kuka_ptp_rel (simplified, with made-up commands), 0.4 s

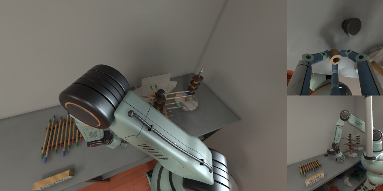R joints -48 44 118 -36 35 163, 289 229 41, 6 -37 -93, 14 -92 37, 28, tips 0 -22 146, 20 11 146, -20 11 146. Torso joints 319. Base. Head -22 50. Camera 40 182 766, 59 -24 -77, -38 -93 0

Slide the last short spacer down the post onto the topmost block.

PTP_REL {A1 -0.53, A2 -12.75, A3 4.24, A4 5.73, A5 6.78, A6 -8.38}
GRIP(13.7)
